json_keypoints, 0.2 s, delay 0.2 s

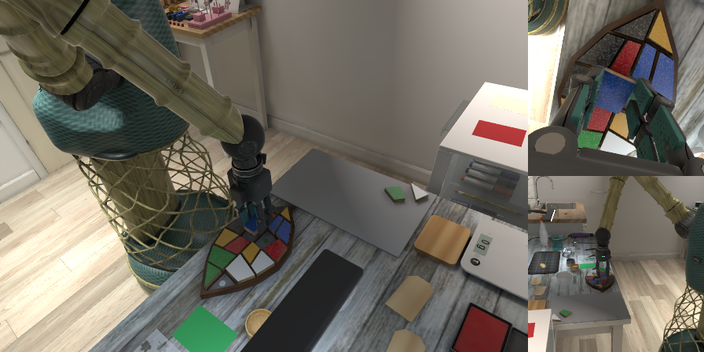R 594 -328 63, 0 0 -100, 97 -26 0, 39. Camera 867 -812 668, -34 68 -65, 93 36 -10
{"arm": {"points": [593.9, -328.3, 183.3, 565.3, -320.4, 63.3, 622.2, -335.8, 63.2]}}

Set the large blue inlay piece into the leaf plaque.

{"arm": {"points": [585.1, -333.6, 175.3, 558.6, -330.0, 55.3, 611.2, -338.4, 55.3]}}
